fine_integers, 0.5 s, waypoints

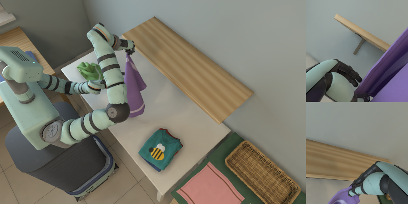R 508 -142 554, 18 29 -94, 84 -54 0, 0, tips 12 36 105, 16 44 106, 3 43 108. L 519 -100 283, 64 -74 -20, -76 -65 0, 25, tips 13 -20 104, 17 -58 105, 4 -57 105. Base. Camera 137 -753 1276, 34 39 -86, 76 -65 0
50812,-14249,55429,-25761,-14182,-4541,0,1194,3558,10539,1606,4385,10591,256,4281,10759,51854,-9958,28334,19083,-8721,15518,2482,1282,-2010,10428,1732,-5765,10524,358,-5740,10488,0,0,0

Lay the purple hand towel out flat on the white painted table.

50815,-14245,55446,-25764,-14183,-4528,0,1463,5862,9714,1628,3100,10085,427,3336,10214,51863,-9952,28366,19083,-8721,15520,1061,1292,-2686,10432,1731,-4820,10530,360,-4979,10490,0,0,0
